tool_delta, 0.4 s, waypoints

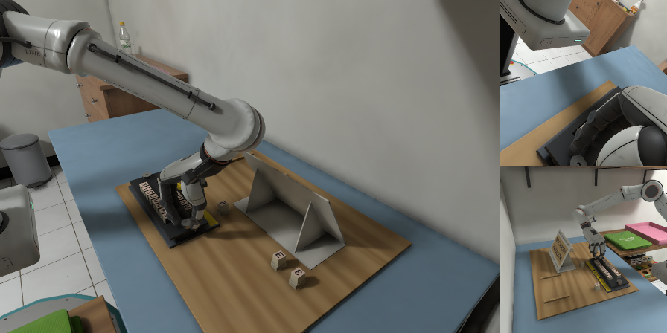R -147 455 547, -1 100 -1, -83 0 56, 18, tips 20 45 177, 34 85 178, 8 84 177, -14 60 80, -31 59 72. Base. Camera 511, 0 49 87, 100 0 0

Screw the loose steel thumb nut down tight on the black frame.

R501499499501499489499t500499500i500501500m500501500r500500500l501500500 B500500500
